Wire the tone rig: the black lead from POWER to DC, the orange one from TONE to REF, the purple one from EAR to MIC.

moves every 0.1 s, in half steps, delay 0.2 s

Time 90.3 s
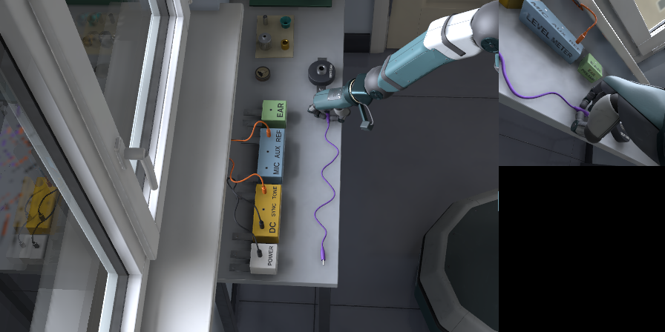C561 R518942531497600510404495528001t518534605i519556607m506544574e597820501

Rt501512495i502488494m500500497
Rm500500497
Rm500500497
Rm500500497
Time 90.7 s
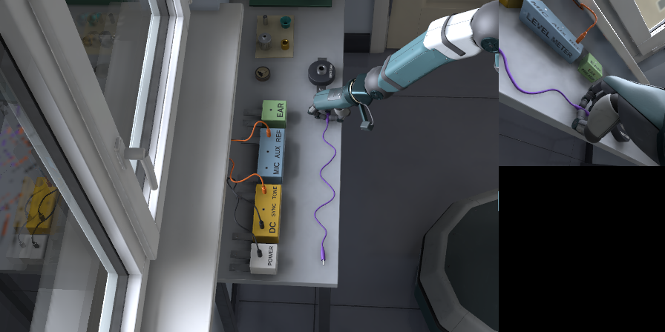C561 R518942531497600510404495528000t518537604i520555606m506544570e597820502

Rm500500497
R502494501
R502472501i501488493m500500497
R499452502498504504500
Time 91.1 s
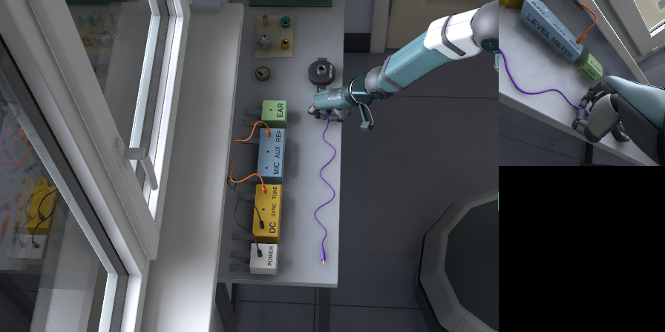C561 R518942531497600510404495528000t518537605i520555607m506544567e597820501

R495446502495512511500
R491454500487520518500m500501498
R488468501483528523500
R488476501481530529500
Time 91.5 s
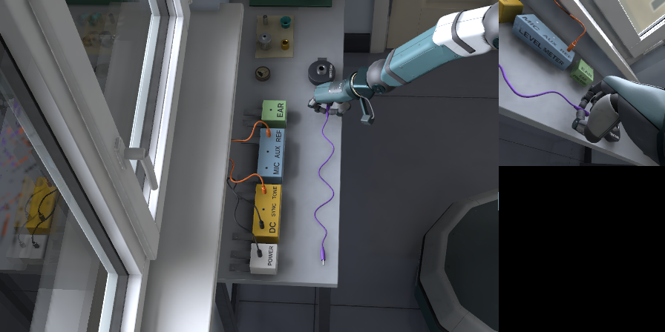C561 R517932531492599507406491534000t518537605i520555607m506544564e603816499

R488480503480530530500
R488480501477530531500
R487480501476528533500
R487482501476526533500
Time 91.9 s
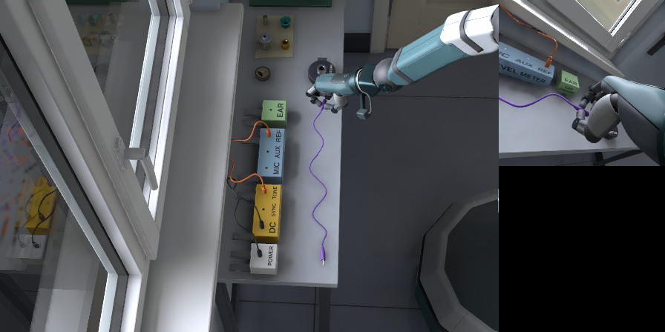C561 R514927531472596495420479556000t518537605i520555607m506545563e605815498

R486484502475524532500
R484486502473524532500
R478488501472522534500
R471490500471520535500
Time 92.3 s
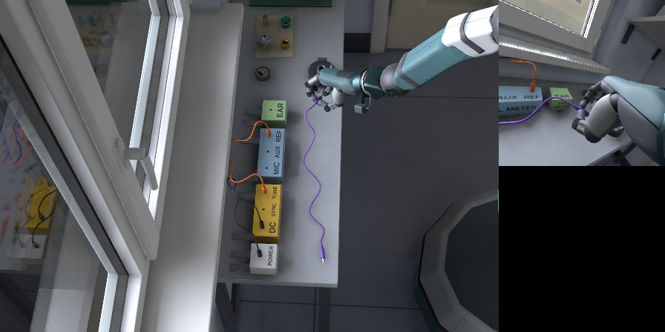C561 R510922531448584486439475575000t518537605i520555607m506545563e604815499

R466496502471518535500
R461500504471514535500
R457504503471514535500
R455504502469512535500
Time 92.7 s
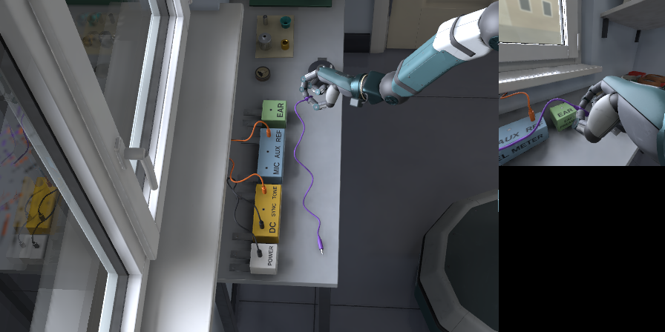C561 R502920531426563478456479588000t518537605i520555607m506545563e596820502

R453504503467510536500
R453506503467508536500
R456508505469506535500
R461508504471504531500
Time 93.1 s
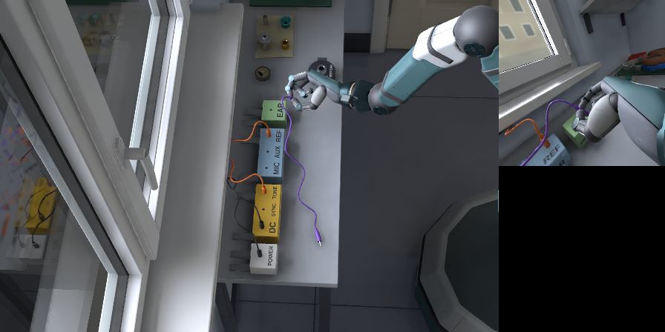C561 R491920531411536472468492594000t518537605i520555607m506545563e585829504

R466508502475502526500
R472508503479502522500
R479508502484500517500
R487506501489500510500
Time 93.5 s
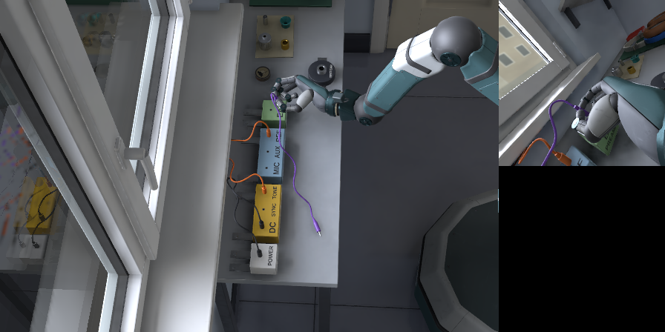C561 R483920531405510470471505595000t518537605i520555607m506545563e577838506

R493502501496500505500
R499500502499500502500
hold
hold
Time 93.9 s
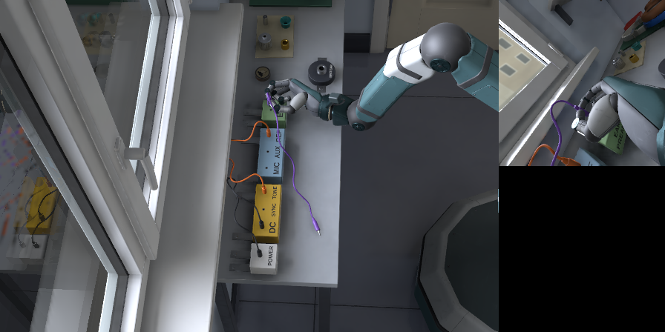C561 R480921531405502470470510595000t518537605i520555607m506545563e575841506

Rt502511495i501488492
hold
hold
R503504497500500496500
R506508496501500494500
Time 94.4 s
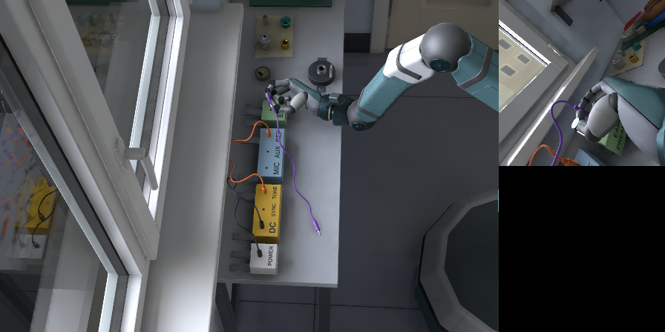C561 R480921531405501470470510595000t518537605i520555607m506545563e575841506

R507508494501500492500
R506510496501500492500
R501508498
R495506502499500497500
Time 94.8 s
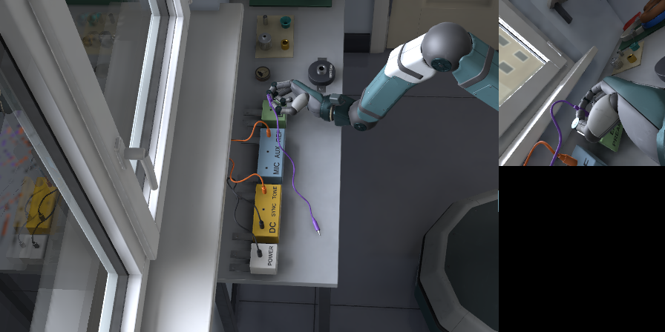C561 R481923530405505470470511595000t518537605i520555607m506545563e576840506

R492506503
R493506501
R497506501
R503506499
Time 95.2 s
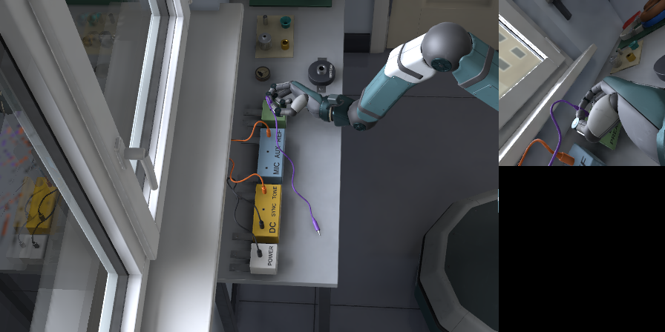C561 R481924531405508470470512595000t518537605i520555607m506545563e575841506

R504506500
R503506499
R503506499
hold
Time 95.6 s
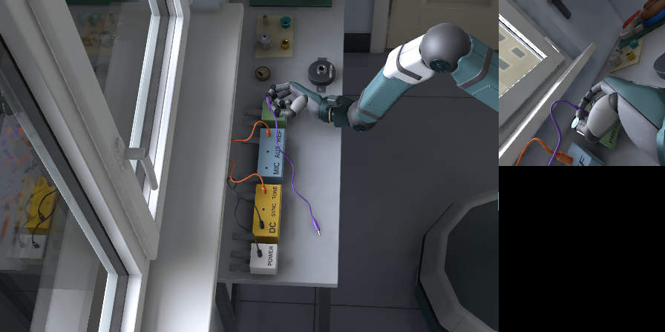C561 R481925530405508470470511595000t518537605i520555607m506545563e575841506

hold
R500504500500500500500
hold
hold
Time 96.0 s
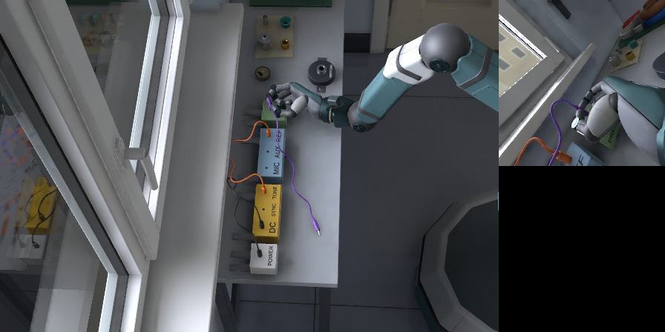C561 R481925530405508469470511595000t518537605i520555607m506545563e575842506

R502504501506500492500
R502502501510498483500
R502502501512498479500
R504502502514496478500
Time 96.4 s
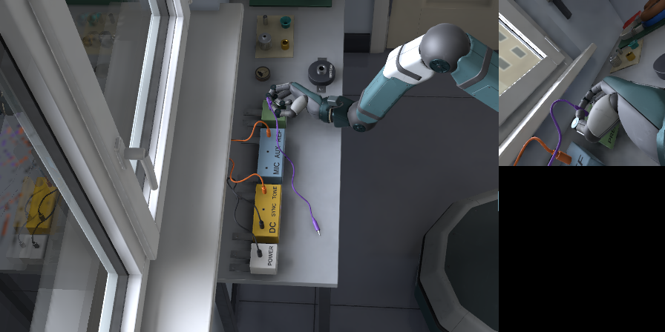C561 R481925530405510469470510595000t519537605i520555607m506545563e575841506

R504504502515496476500t503511495i502487490
R502506501513494475500
R502506501512494477500
R503506499512494477500
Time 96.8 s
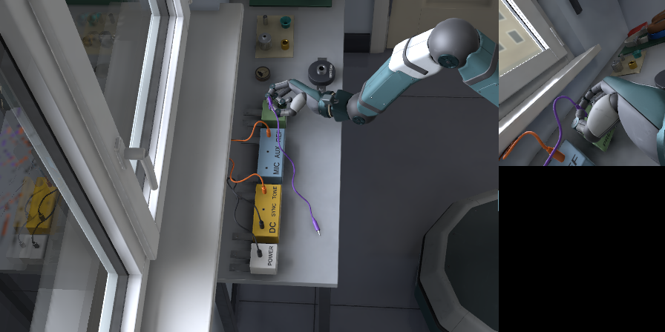C561 R481926531410531469469504595000t519537605i519555608m506545563e580835505

R504508500512494479500
R504508500511494481500
R505508498506496487500t501510496
hold
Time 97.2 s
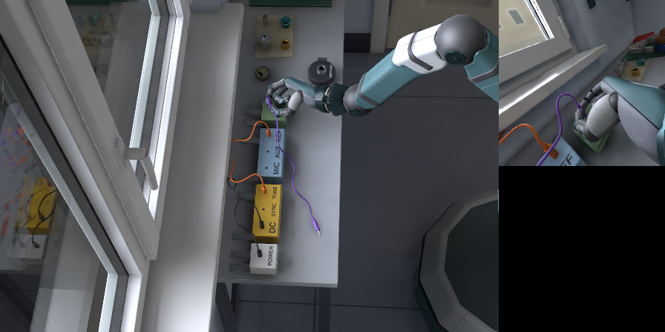C561 R481927531417546469465500594000t520537605i519556608m506545563e582832504

hold
hold
hold
R505510498t501515493i504482486
R505514498t502517492i505481485
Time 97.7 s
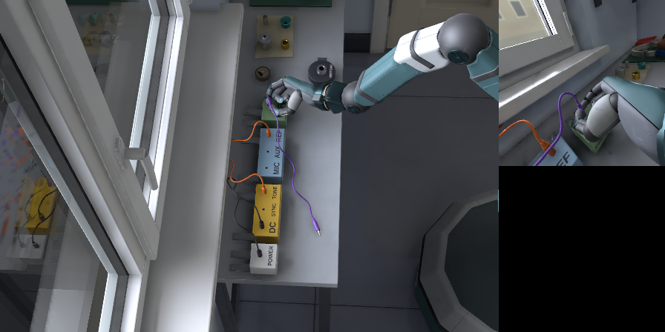C561 R481928531419550469464500593000t520537605i519556608m506545563e583832504

R505520498i505481484
R505524498t501517491
R507522499
Rt500517489i504481486
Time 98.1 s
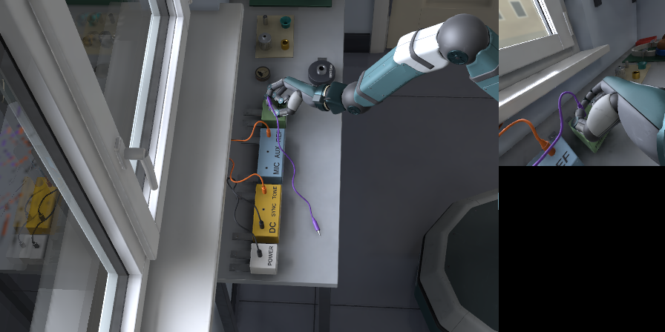C561 R481929531419550469464500593000t520538605i519556608m506545563e582833505

hold
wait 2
R505510498t500509495i502489494
R503506499t500499500i500499500
R501502498t500497501i499502500
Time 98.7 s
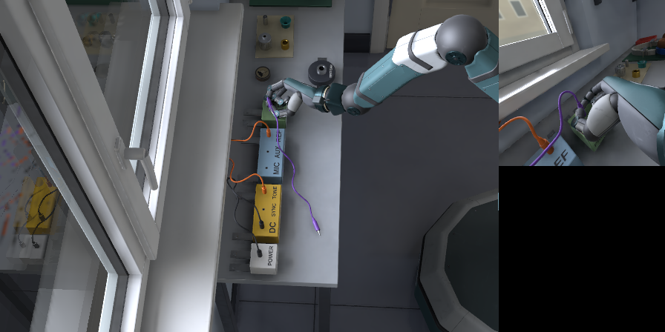C561 R481929531419550469464500593000t520538605i519556608m506545563e582833505

R496500498t499496501i498504500
R496500498t499493501i499508499m500499503
R498498499t498492501i499508499m500499507
R503496499t498496501i499504500m500498507
